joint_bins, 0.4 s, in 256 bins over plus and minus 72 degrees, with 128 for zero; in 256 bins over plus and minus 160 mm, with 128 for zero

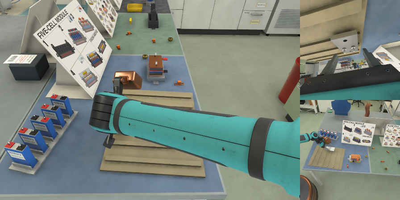R joints 46 0 112 -50 51 83, 429 -565 57, -14 -71 -69, 98 -19 0, 76. Base. Camera 424 -61 541, -12 -75 -65, -99 14 2

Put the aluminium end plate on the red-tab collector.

128 129 130 126 126 131 176 128 128 128
